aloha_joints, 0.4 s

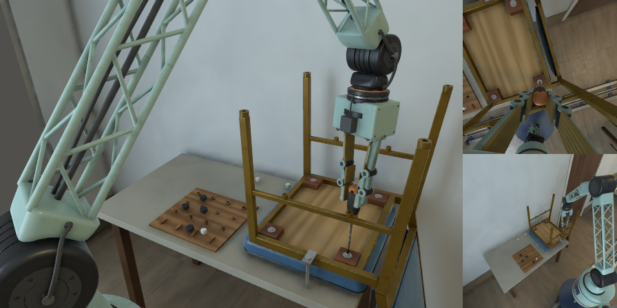R joints 70 33 108 -3 46 6, 251 -650 286, -8 9 -99, -96 -29 5, 32. Torso joints 46. Base. Camera -447 -189 803, 87 -20 -44, -25 -97 -6
[1.222, 0.571, 1.881, -0.061, 0.798, 0.099, 0.18, 0.046, 0.000, 0.000, 0.000]

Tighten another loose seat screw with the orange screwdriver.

[1.228, 0.575, 1.881, -0.032, 0.793, 0.750, 0.00, 0.045, 0.000, 0.000, 0.000]
